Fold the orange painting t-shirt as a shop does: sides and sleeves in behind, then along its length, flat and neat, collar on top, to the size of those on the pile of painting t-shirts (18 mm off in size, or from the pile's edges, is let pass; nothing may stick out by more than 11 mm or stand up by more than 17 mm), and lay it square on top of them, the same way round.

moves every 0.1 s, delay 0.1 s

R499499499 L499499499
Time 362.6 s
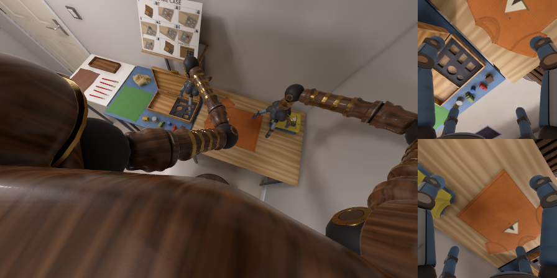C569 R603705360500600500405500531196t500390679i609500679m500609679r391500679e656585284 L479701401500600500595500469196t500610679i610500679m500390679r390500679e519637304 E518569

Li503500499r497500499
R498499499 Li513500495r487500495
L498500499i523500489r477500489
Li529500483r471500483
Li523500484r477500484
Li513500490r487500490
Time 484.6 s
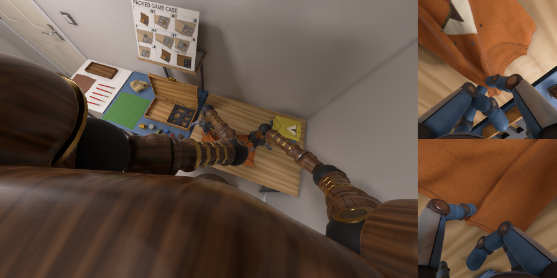C569 R592774344500600500533500594065t500458679i474500614m500543679r355500658e624647263 L499761368498600495467495406002t500509677i474500614m501487679r360500660e528636287 E518569

R499507499
R499505499
R499503499
R499503499
hold
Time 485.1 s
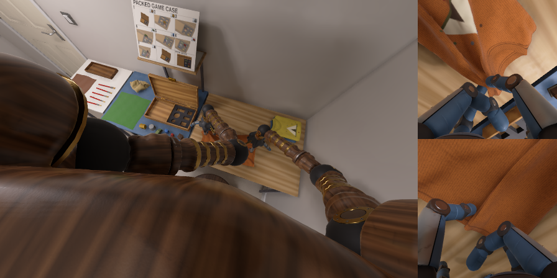C569 R592777345500600500533500594065t500458678i474500614m500542678r355500658e622648263 L499761368498600495467495406002t500509677i474500614m501487679r360500660e528636287 E518569

R499502499
R499501499
hold
hold
R499502498
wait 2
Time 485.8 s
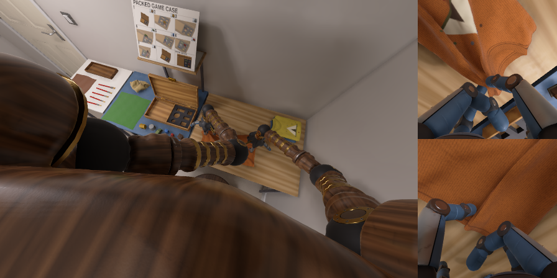C569 R592777345500600500533500594064t500458678i474500614m501542678r355500658e622648264 L499761368498600495467495406002t500509677i474500614m501487679r360500660e528636287 E518569

R499501499
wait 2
Rt500507502m500495501
Rt500508502
Rt500508501m500495501
Rt500508501m500495501
Rt500508501m500495501
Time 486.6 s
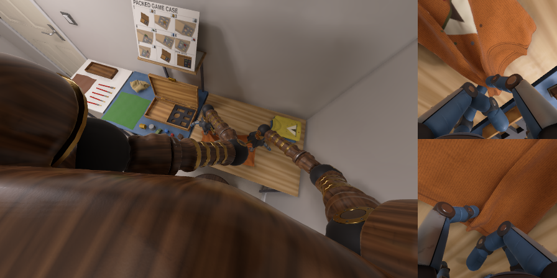C569 R592776345500600500533500594053t500466680i474500614m500538679r355500658e622648264 L499761368498600495467495406002t500509677i474500614m501487679r360500660e528636287 E518569

Rt500508501m500495501
Rt500508500m500495500
Rt500508500m500495500
Rt500508500m500495501
Rt500509499m500495500
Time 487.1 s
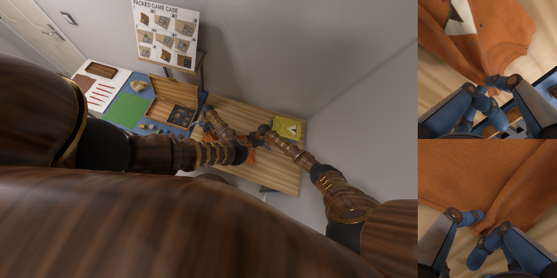C569 R592776345500600500533500594032t500479680i474500614m500530680r355500658e622648264 L499761368498600495467495406002t500509677i474500614m501487679r360500660e528636287 E518569

Rt500511497m500495500
Rt500511495m500495500
Rt500508496m500495500
Rt500505497m499495500
Rm499495500
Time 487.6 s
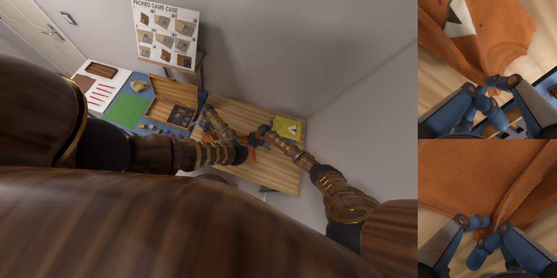C569 R592777345500600500533500594007t500495676i474500614m501521679r355500658e622648263 L499761368498600495467495406002t500509677i474500614m501487679r360500660e528636287 E518569

Rm500495500
Rm500495500
R499502498m500495499
Rm500495500
Rm500494499
Rm500493498
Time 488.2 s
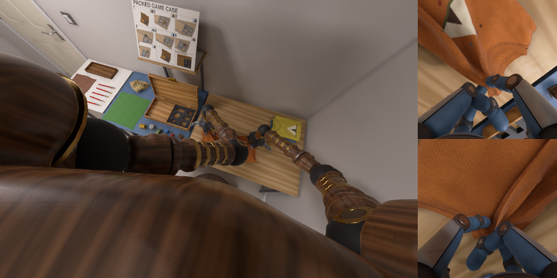C569 R592777345500600501533499594002t500494676i474500614m500516679r355500658e622648263 L499761368498600495467495406002t500509677i474500614m501487679r360500660e528636287 E518569

Rm500492497
Rm500492497
Rm500492497
Rm500491496
R498502497
R498500497 L499499499
R499498496498500501500 L498498498
R499496496 L498497498499500500500
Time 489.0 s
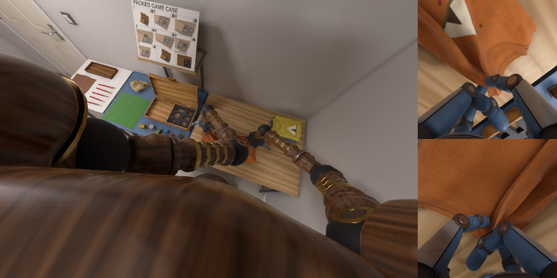C569 R592776344500600500533500594002t500493677i474500614m500514680r355500658e622648263 L499761368498600495467495406002t500509677i474500614m501487679r360500660e528636287 E518569

R499495497498500500500 L499497498
R499493498 L499497498
R498492497499499500500 L498497497499500500500
R498491496498499501500 L497497497
R499491496498500501500 L497496497499500501500
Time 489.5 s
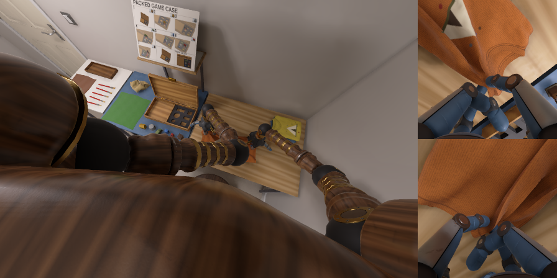C569 R591773343499600497532503595002t500493677i474500614m500514680r355500658e624647263 L499759367498600493467493406002t500509677i474500614m501487679r360500660e528635287 E518569

R499490496498501501500 L498496496
R498489494498500501500 L498496496499500500500
R498488494498500500500 L497495495498500500500
R497488493497500500500 L497494495498500501500
R498487492497500501500 L497493494498500501500
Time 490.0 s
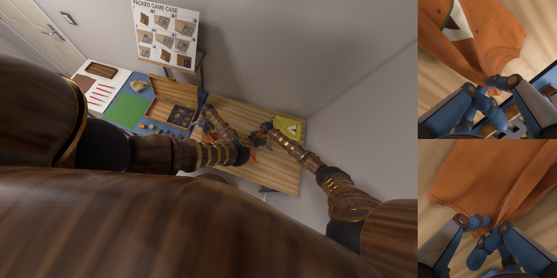C569 R591768340498600493532507594002t500493677i474500614m500514680r355500658e626646261 L498757365497600491467490406002t500509677i474500614m501487679r360500660e529635286 E518569

R498486491497500501500e507494501 L497492493
R497485490496500501500 L496492492498500500500
R497485489496500501500 L497491492497500501500
R496486489496500501500 L496491492497500501500
R497485488496500501500 L496490491497500501500
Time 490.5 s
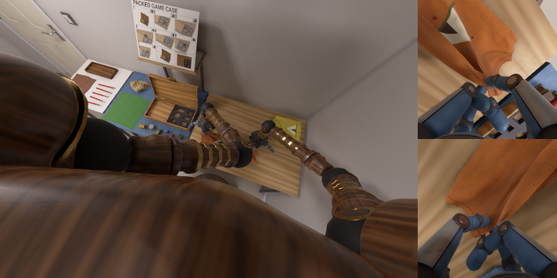C569 R590760335496599487532513594002t500493677i474500614m500514680r355500658e630643259 L497753361496599487468486406002t500509677i474500614m501487679r360500660e531633284 E518569

R496485488496500502500 L495489489497500501500
R496485487496500502500 L495488488497500501500
R496486486496500501500 L495488487496500501500
R495486486496500501500 L495488487496500501500
R495487486496500501500 L495488487496500501500e505494500
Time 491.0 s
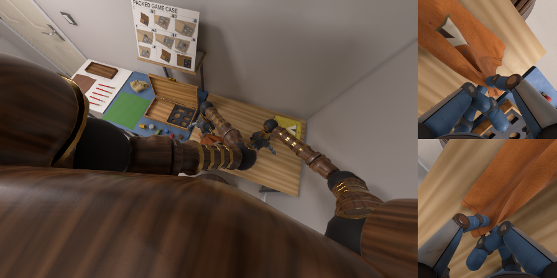C569 R588753328493598481532520593002t500492677i474500614m500514680r355500658e634642256 L494747355494598481468480407002t500509677i474500614m501487679r360500660e533631282 E518569

R496487486496500501500 L494489487496500501500e505494500
R495488486497500501500 L494489486496500501500e504495498
R495489485497500501500 L494489485497500501500e504496496
R495489485497500501500 L494490485497500501500
R495490485497500501500e505496498 L494491485497500501500
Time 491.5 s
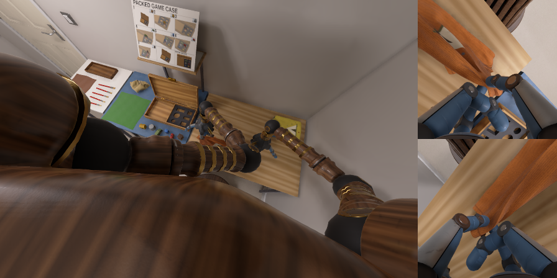C569 R586746320491597475531526591002t500492677i474500614m500514680r355500658e637640252 L492740347492597475469474409002t500509677i474500614m501487679r360500660e536628279 E518569

R495492485497500501500 L494491486497500501500
R495493486497500500500 L494493486
R495493486497500500500 L494494486498500501500
R495494486 L495494487498500501500
R495495487498500501500 L494494488498500501500
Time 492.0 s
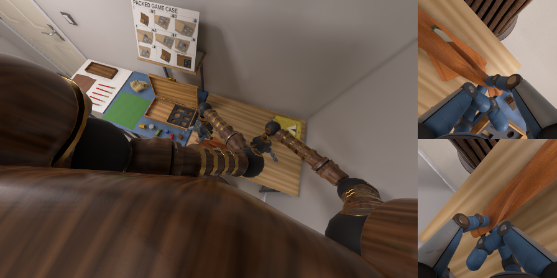C569 R584742312491595471531531590002t500492677i474500614m500514680r355500658e639639249 L489736340491595472469470410002t500509677i474500614m501487679r360500660e538627275 E518569

R495495487 L495495487498500500500
R496495488498500500500 L495496488498500500500
R496496488498500500500 L495497489498500500500
R495497489 L495497490
R496498490499500501500 L496497491499500501500
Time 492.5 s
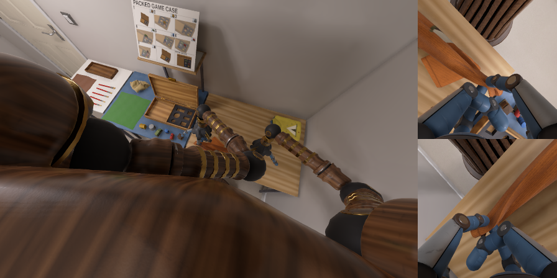C569 R582740306490594468531533589002t500492677i474500614m500514680r355500658e641639245 L487734333490594469469467411002t500509677i474500614m501487679r360500660e539626272 E518569

R496497491 L496497491
R496498492499500500500 L496498492499500500500
R497499495
hold
hold
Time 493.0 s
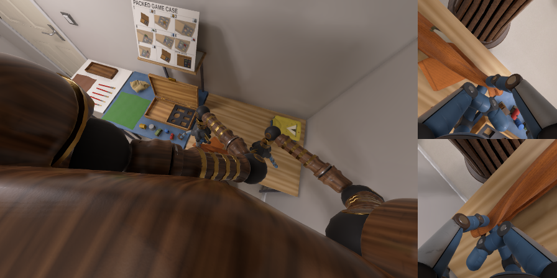C569 R581739302489594467531535589002t500492677i474500614m500514680r355500658e641639243 L486733330489594468469466411002t500509677i474500614m501487679r360500660e539626270 E518569

hold
hold
hold
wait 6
R499502500 L499501500
R500504500 L499503501
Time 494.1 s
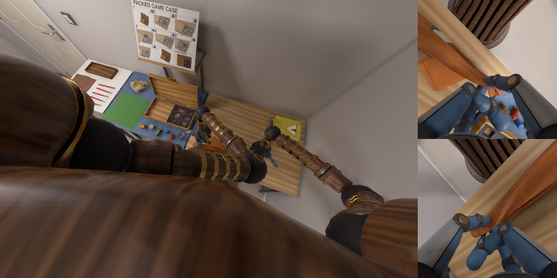C569 R581739302489594467531535589002t500492677i474500614m500514680r355500658e641639243 L486733330489594467469466411002t500509677i474500614m501487679r360500660e539626269 E518569

R500504501 L500504502
R500503502 L500505502
R499503503 L500505502
R500504503 L500505503
R500504503 L500505504
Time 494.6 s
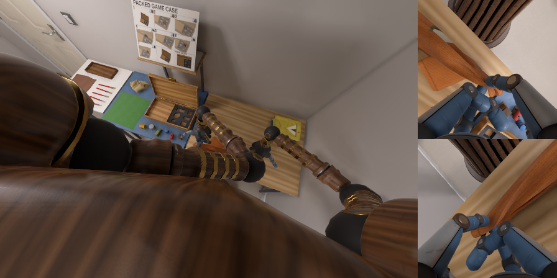C569 R581742303489594467531535589002t500492677i474500614m500514680r355500658e640640244 L486736332489594467469466411002t500509677i474500614m501487679r360500660e538627271 E518569

R500504504 L500506504
R500505504 L500507504
R501505504 L500507505
R501505505 L501507505
R501506506 L501507506
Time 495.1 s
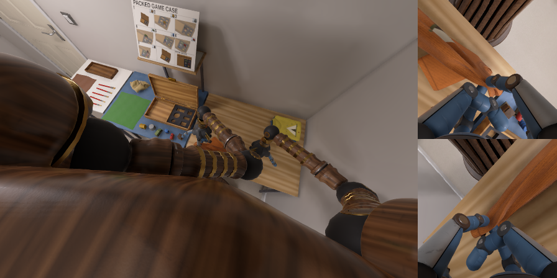C569 R582745306489594467531535588002t500492677i474500614m500514680r355500658e639640246 L487740334489594467469466411002t500509677i474500614m501487679r360500660e537628273 E518569

R502507507 L502508507
R502507507 L502509508e497502511
R502507508 L502510508e497502512
R502507508 L502510508
R502507508 L501510508
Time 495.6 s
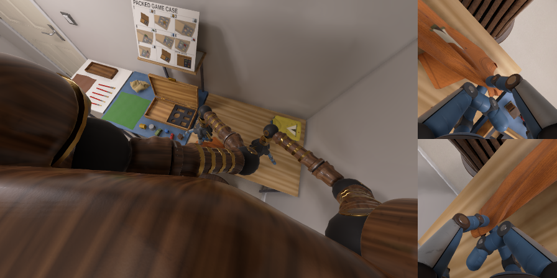C569 R584749310489594467531535588002t500492677i474500614m500514680r355500658e636642249 L489745339489594467469465411002t500509677i474500614m501487679r360500660e535630278 E518569

R502507508 L502509509
R501507508 L502509510
R502508509 L502510510
R502509509 L503511510
R502508509e495500513 L503511511
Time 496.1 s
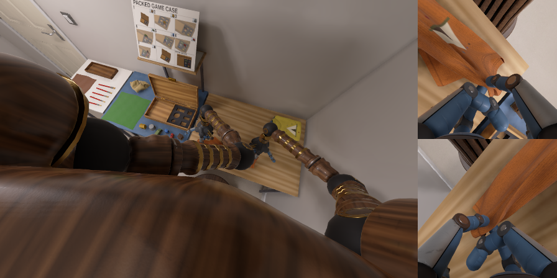C569 R585754315489594467531535588002t500492677i474500614m500514680r355500658e633643254 L491750344489594467469465411002t500509677i474500614m501487679r360500660e532633283 E518569

R502508509 L503511511
R503508509 L503511510
R502508509 L503510510
R503508509 L502510511
R502508508 L502511511
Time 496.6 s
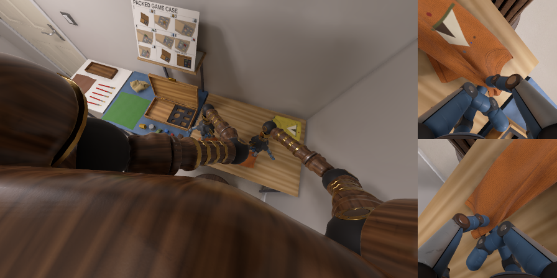C569 R587759320489594467531535588002t500492677i474500614m500514680r355500658e630644259 L493757350489594467469465411002t500509677i474500614m501487679r360500660e528635289 E518569

R502508508 L503511511
R502508508 L503510511
R502508508 L503510511
R502508509 L503510511
R502508508 L502509511
